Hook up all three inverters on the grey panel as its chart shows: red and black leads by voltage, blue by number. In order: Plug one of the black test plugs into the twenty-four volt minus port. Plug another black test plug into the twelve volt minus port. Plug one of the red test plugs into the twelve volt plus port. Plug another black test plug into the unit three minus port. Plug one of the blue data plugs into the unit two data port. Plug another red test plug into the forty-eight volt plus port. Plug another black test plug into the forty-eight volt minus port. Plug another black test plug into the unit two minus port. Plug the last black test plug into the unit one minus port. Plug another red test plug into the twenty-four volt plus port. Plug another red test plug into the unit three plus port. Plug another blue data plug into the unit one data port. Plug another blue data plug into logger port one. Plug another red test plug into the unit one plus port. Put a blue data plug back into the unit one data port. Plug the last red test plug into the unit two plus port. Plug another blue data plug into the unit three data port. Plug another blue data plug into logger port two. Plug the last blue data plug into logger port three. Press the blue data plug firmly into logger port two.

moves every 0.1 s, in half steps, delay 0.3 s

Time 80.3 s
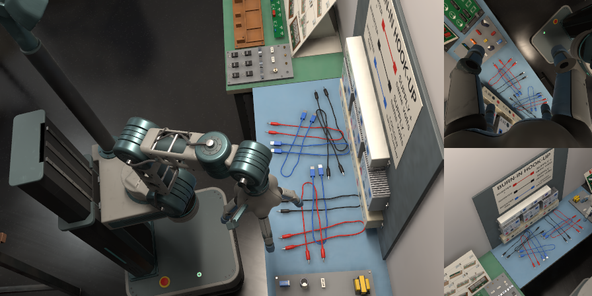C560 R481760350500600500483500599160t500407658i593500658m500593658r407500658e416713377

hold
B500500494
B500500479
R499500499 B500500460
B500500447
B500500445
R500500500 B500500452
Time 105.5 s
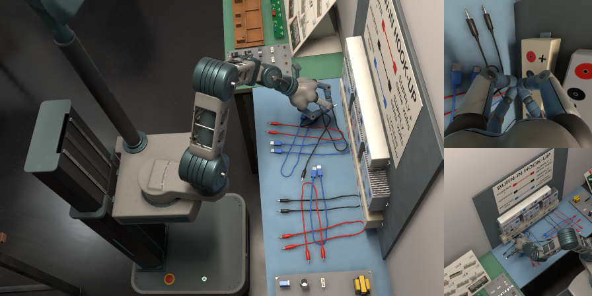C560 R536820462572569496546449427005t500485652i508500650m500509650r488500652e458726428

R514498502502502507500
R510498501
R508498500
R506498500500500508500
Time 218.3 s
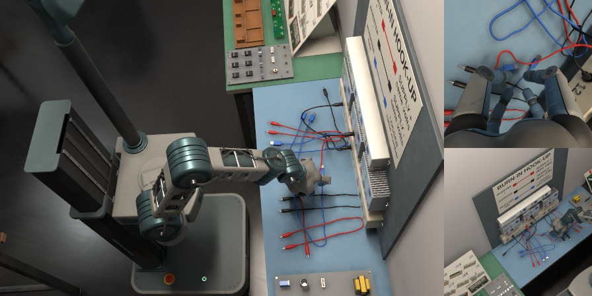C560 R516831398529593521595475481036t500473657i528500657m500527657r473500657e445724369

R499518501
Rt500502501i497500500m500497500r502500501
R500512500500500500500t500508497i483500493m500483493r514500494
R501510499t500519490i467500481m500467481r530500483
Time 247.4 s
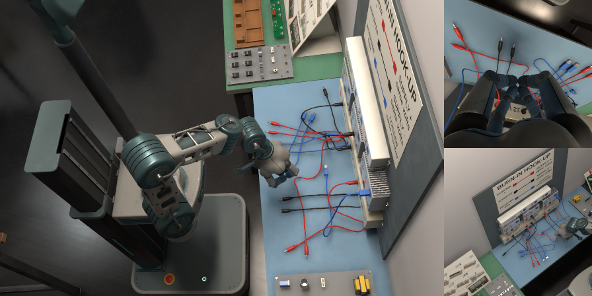C560 R495810398527596500534491594007t500486656i513500655m500513656r487500655e423713366

R483516495505410548500t500506496i489500494m500488493r511500494
R496524496511420545500t500496503i505500503m500505503r495500503e584532520
R511534497513434536500t500496503m500505503
R527544497512454525500
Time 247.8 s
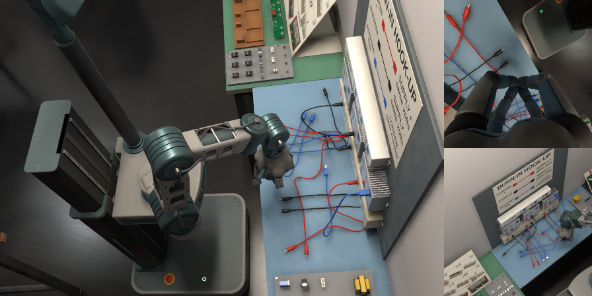C560 R488813398488599498461497592003t500488655i510500654m500511655r490500654e439716372

R538548500509472517500
R537542501505488510500m500501500
R530532500501496501500r499500500
R516518501
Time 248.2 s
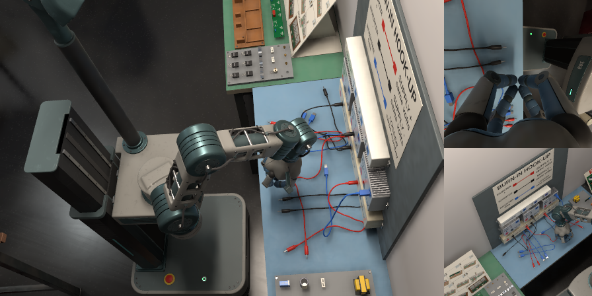C560 R490821397466594496429477567011t500485657i515500657m500515658r486500657e457724376

R506506500
hold
hold
hold
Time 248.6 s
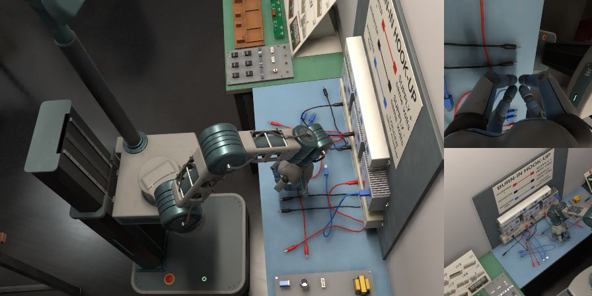C560 R495826397464593496428474564011t500485657i515500657m500515657r485500657e462727378

R501514487499500507500
R503530476498498514500
R507538469498498517500
R504534471499498516500t500494500i507500500m500506500r494500500
R503522481t500489500i511500500m500511500r490500500
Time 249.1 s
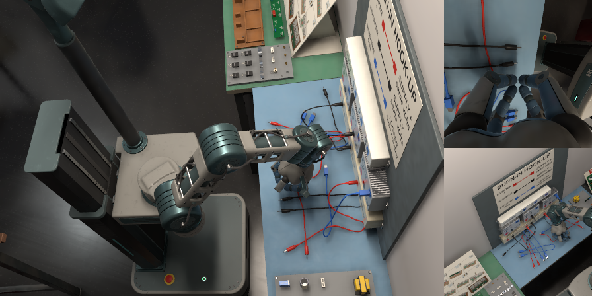C560 R495828395461592496428473564012t500485657i515500657m500515657r484500657e465730377

R501508493m500510500
Rr494500500
hold
hold
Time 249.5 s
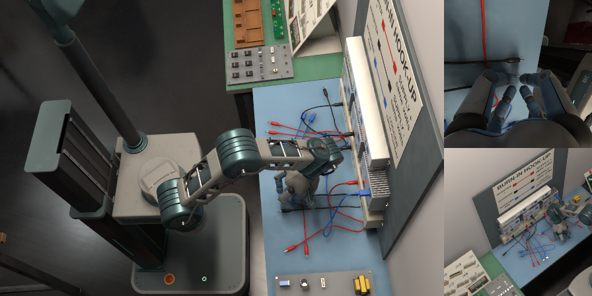C560 R496834391453588495430467563025t500477657i522500657m500522657r478500657e471734377

hold
R500502500
R500506500
R500510500
R500516500
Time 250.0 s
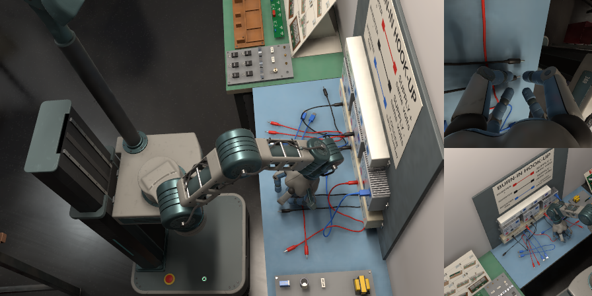C560 R496834391454589495430467563033t500474657i526500657m500526657r474500657e471734377

R500520500
R500522500
R500514500
Rt500503499i493500497m500492497r506500498
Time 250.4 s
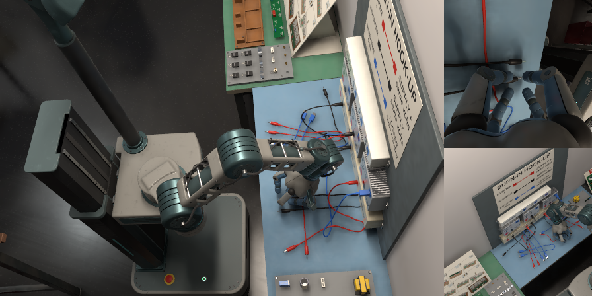C560 R496836391454588495430467563033t500474657i526500657m500526657r474500657e472735377

Rt500512494i477500488m500476488r520500490
Rt500521488i464500477m500464477r533500479
Rt500520488i467500477m500468477r532500478
Rt500513494i484500491m500484490r520500488
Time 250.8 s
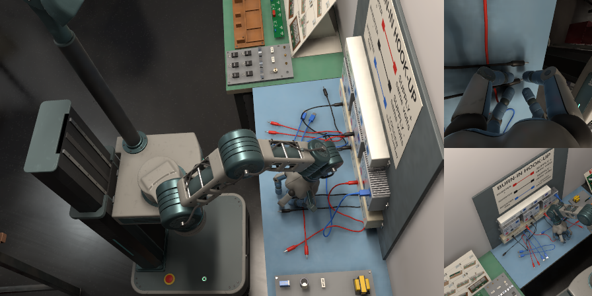C560 R496838390454589495430468564025t500478655i523500656m500523656r479500655e472736377

Rt500506498i492500496m500492496r512500493
Rt500502500i497500499m500497499r507500496
R500502500t500505498i493500496m500492496r511500494
R500504500t500509495i488500492m500487492r516500490
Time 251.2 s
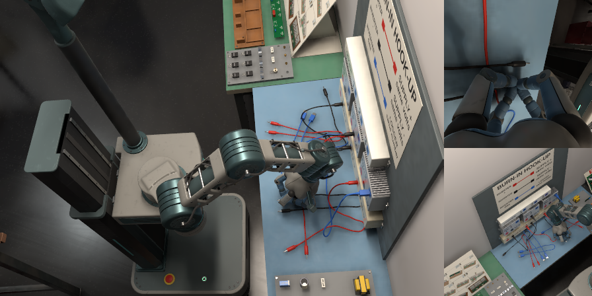C560 R496839391454589495430467563005t500485652i509500650m500509650r488500652e472736377

Rt500512494i483500489m500483489r520500487
Rt500515492i480500486m500479486r524500484
R500504500t500517490i477500483m500476482r527500480
Rt500519488i474500479m500473478r531500476
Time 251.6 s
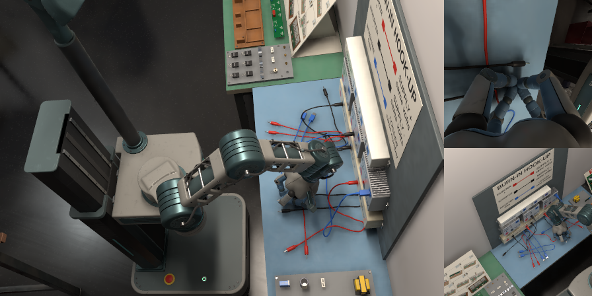C560 R496839391454589495430467563006t500485652i509500650m500510651r487500652e473736377

R500500500
R500496500
R500492500t500517489i477500482m500476481r528500478
R500482500t500512493i484500489m500483488r521500485
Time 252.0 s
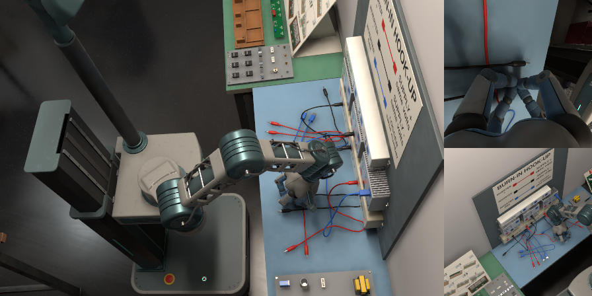C560 R496839391454589495430467563004t500485652i508500650m500509650r488500652e473736378

R500470500t500507497i491500494m500490494r514500491
R500464500t500504499i495500498m500494497r509500495
R500466500i495500497
R500476500r510500494
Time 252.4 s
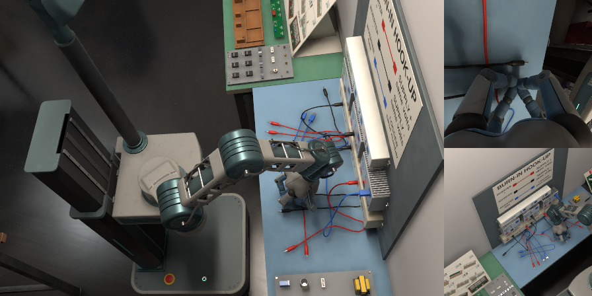C560 R496836391454589495430467563005t500485652i509500650m500509651r488500652e471734377

hold
hold
R500500500
hold
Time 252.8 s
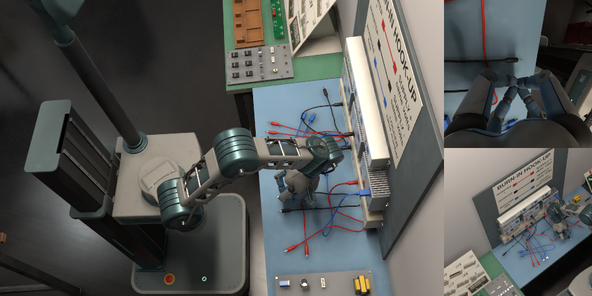C560 R496830391454589495430467563006t500485653i510500651m500510652r487500653e469732377

hold
hold
hold
hold
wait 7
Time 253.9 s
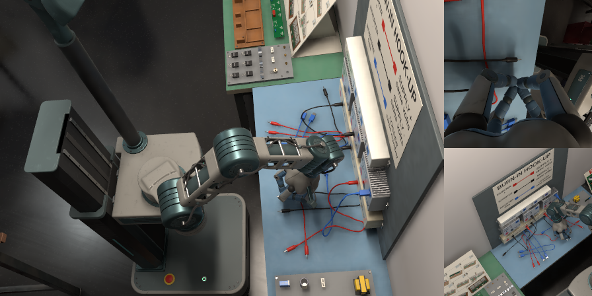C560 R496830391454589495430467563006t500485653i510500651m500510652r487500653e469732377

R503494500494512495500
R506488500488526486500
R513480498479548475500t500506497i491500495m500491494r512500493
R518474498474566466500t500509495i487500492m500487491r516500490
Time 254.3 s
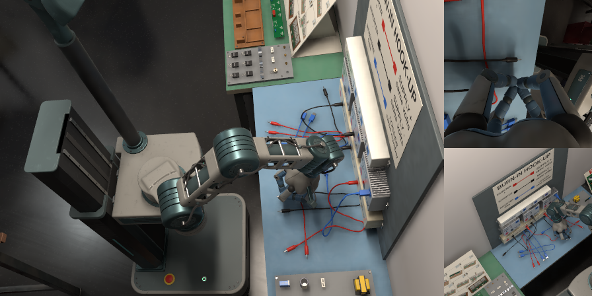C560 R496830391455589495432469566006t500485653i510500651m500510652r487500653e469731377

R524470497474580460500t500512493i483500489m500483488r520500486
R527468497477586457500t500514491i480500486m500479485r524500483e432466489
R531466496484590455500t500517489i477500482m500476482r527500479e433476485
R532466494489592455500t500520487i474500479m500473478r531500475e439476487
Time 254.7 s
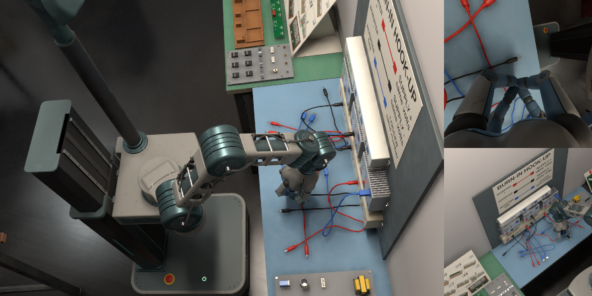C560 R500825390474596496463494593006t500485653i509500651m500510651r487500653e459724375

R535468494498594455500
R536472493505594456500
R536478490512592457500t500520486
R538488491519590455500
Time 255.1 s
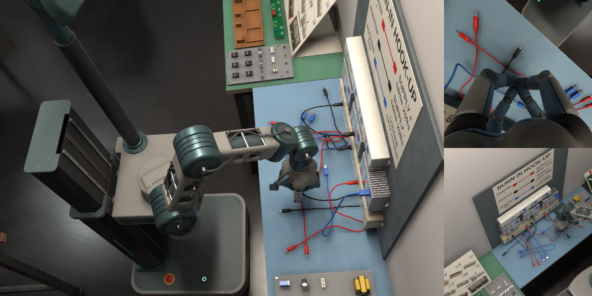C560 R508818389503600495529504596005t500485653i508500650m500509651r488500652e446719373

R539500490525590455500
R539508487530588455500
R538512486538584456500
R536514484545582457500
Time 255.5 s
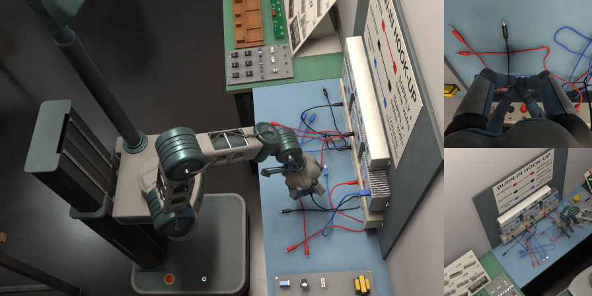C560 R517816387532595496579476556006t500484653i508500650m500509651r489500652e438717370

R533512481550578457500e493510499
R533512481556574456500e499516501
R533514481558566458500
R536516484555556463500
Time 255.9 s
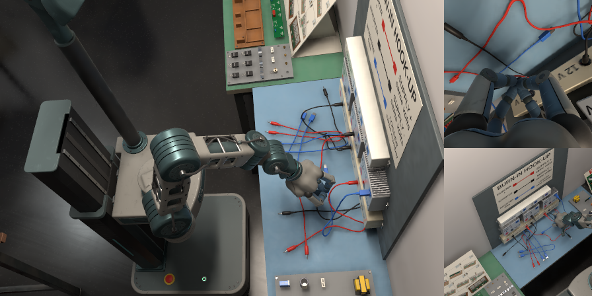C560 R526818384557582496581442493006t500484653i508500650m500509651r489500652e436718370

R542516490547542470500
R545514492537532477500
R537512495525520485500
R527510497515512489500
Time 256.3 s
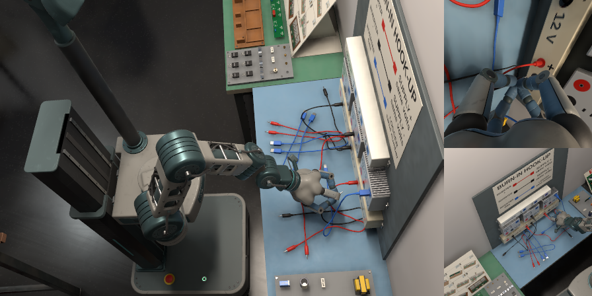C560 R534820380576565497551438441006t500484653i508500650m500509651r489500652e441722372

Rt500522486i473500478m500472477r531500475
Rt500518490i479500484m500477483r525500481
R500500500500500500500t500513494i486500491m500484490r519500488
Rt500508497i493500496m500491495r511500493
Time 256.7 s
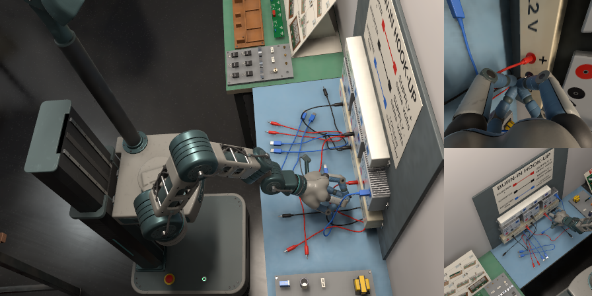C560 R540821380581559496539443428006t500484653i508500650m500509651r489500652e446726373

Rt500507497i493500497m500492496r511500494
Rt500508497i492500496m500491495
hold
hold
